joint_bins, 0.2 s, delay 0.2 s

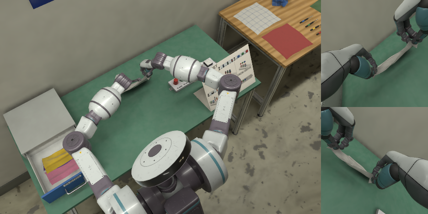R joints 101 59 -81 88 68 -53 25, 851 -384 174, 0 -1 -100, 99 15 0, 0, tips 24 55 150, 30 74 153, 7 56 152. L joints 103 7 -85 75 46 -72 62, 850 -199 177, 1 0 -100, -99 16 0, 0, tips 24 -64 149, 30 -81 153, 6 -56 152. Torso joints 473. Base. Camera -260 201 1742, 46 -27 -85, -57 -82 -5

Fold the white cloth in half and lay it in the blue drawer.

137 125 130 133 129 116 134 0 128 128 128 128 128 128 128 128 128 135 136 132 138 135 121 125 0 128 128 128 128 128 128 128 128 128 128 128 128 128
